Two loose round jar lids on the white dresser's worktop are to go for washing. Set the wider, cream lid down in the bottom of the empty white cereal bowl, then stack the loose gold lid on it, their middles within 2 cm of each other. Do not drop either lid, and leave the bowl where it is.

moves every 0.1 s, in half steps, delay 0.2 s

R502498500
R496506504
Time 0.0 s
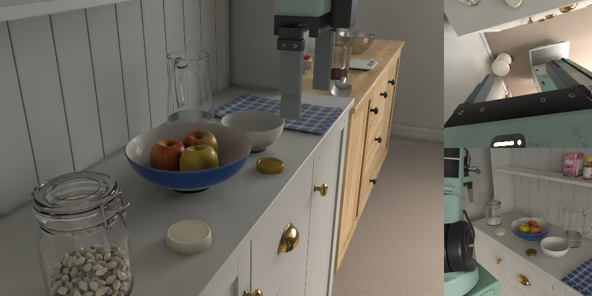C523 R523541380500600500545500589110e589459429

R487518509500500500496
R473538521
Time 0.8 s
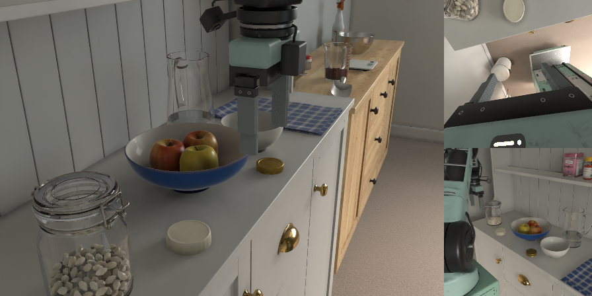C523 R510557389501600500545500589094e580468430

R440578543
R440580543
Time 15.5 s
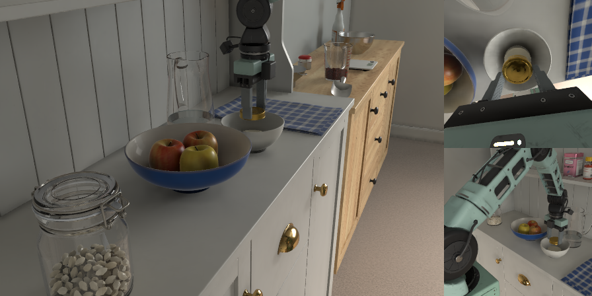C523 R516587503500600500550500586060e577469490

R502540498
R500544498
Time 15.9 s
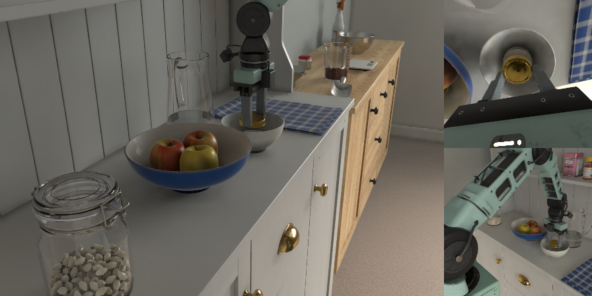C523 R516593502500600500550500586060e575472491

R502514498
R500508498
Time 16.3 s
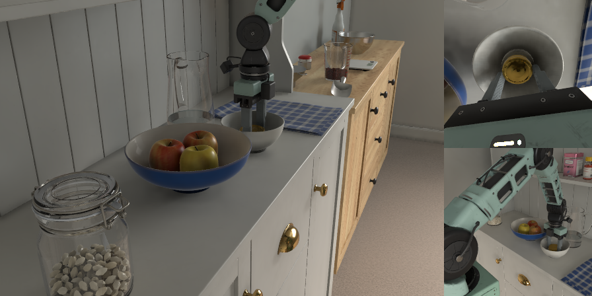C523 R516598502500600500550500586060e572476491

hold
R502500500500500502510
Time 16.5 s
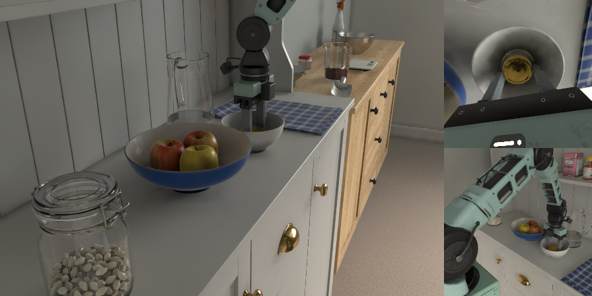C523 R515598502500600500550500586060e572477491

R502500498500500502509
hold
hold
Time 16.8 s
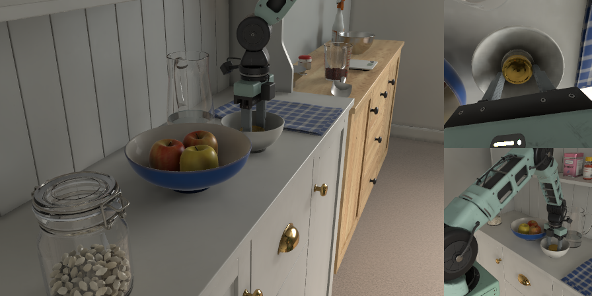C523 R515598502500600500550500586060e572477491

hold
hold
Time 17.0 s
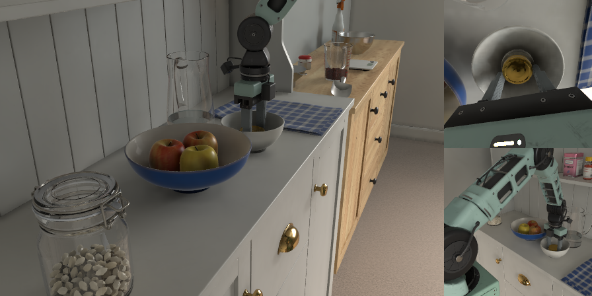C523 R515598502499600500550501586068e572477491

R502486500
R502468498
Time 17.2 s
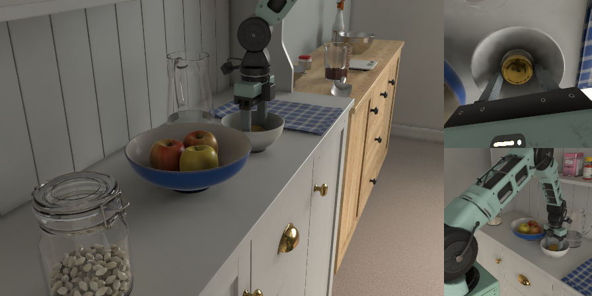C523 R515599502499600500550501586069e572477491

R506440496
R512412495
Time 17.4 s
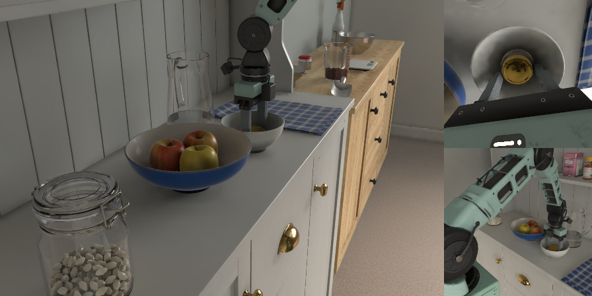C523 R516598502500600500550501586069e573476491

R524392493500500500518
R537388488
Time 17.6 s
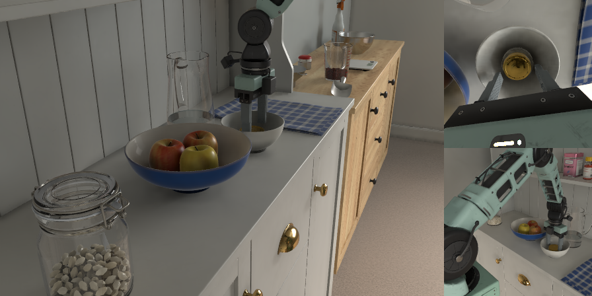C523 R516593502499600500550501586069e575473491

R551396483500500498540
R561410479500500498536
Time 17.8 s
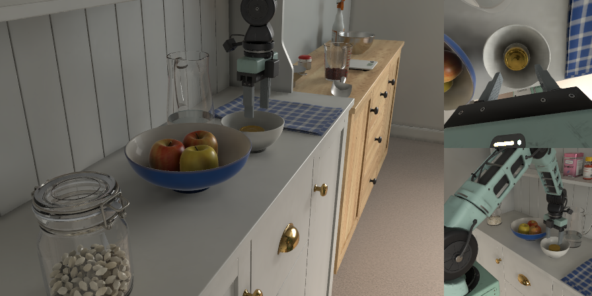C523 R518583502499600500550501586069e580465490

R559432481
R549456485
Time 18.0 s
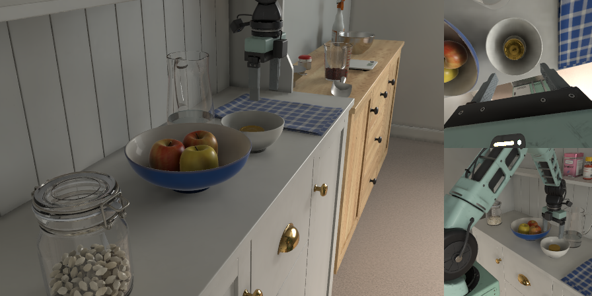C523 R522572500499600500550500586105e586457487

R531476492
R514490495
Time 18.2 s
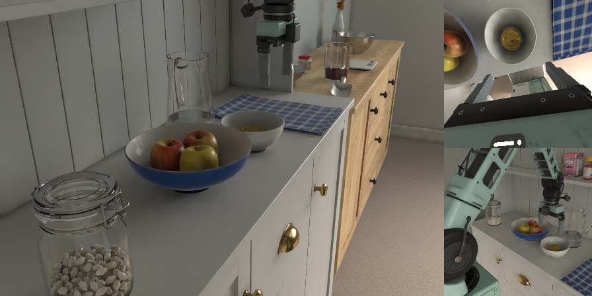C523 R529565498499600500550500586110e593451485

hold
hold
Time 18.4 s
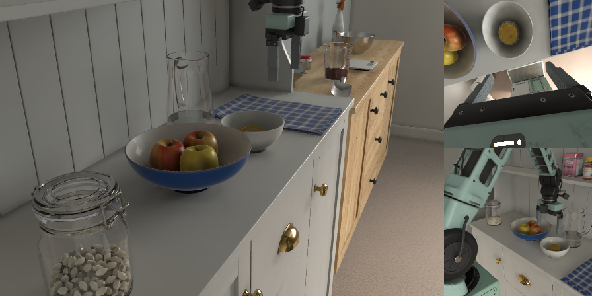C523 R532562497500600500550500586110e596448484

hold
hold
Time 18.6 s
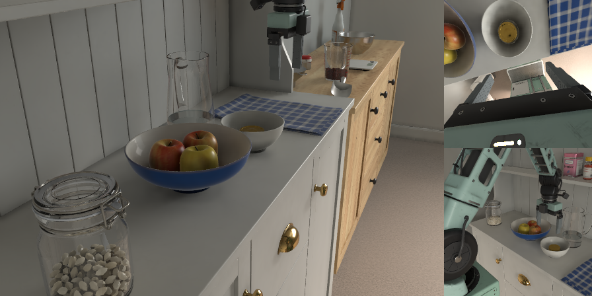C523 R532562497500600500550500586110e596448484

hold
hold
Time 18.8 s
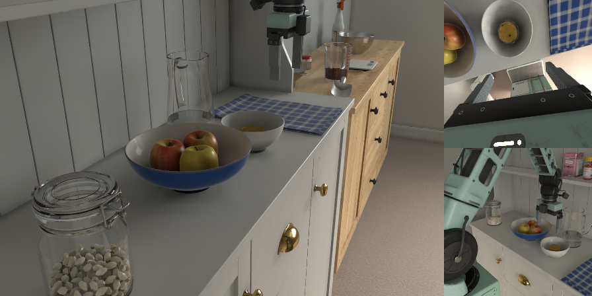C523 R532562497500600500550500586110e596448484

hold
hold
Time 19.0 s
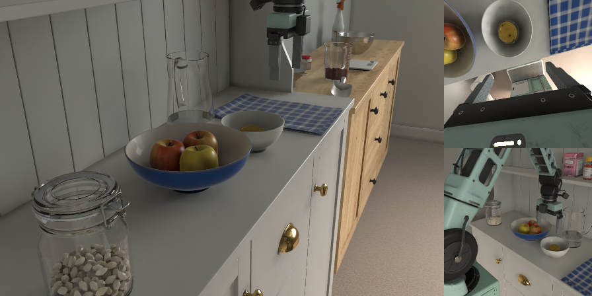C523 R532562497500600500550500586110e596448484

hold
hold
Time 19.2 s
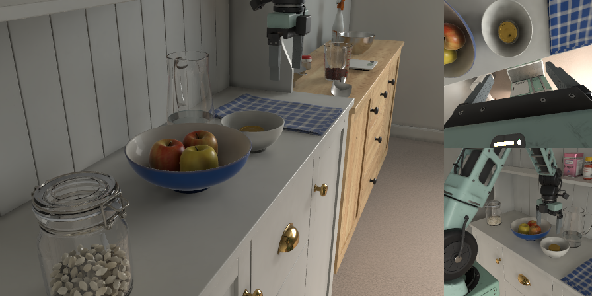C523 R532562497500600500550500586110e596448484

done
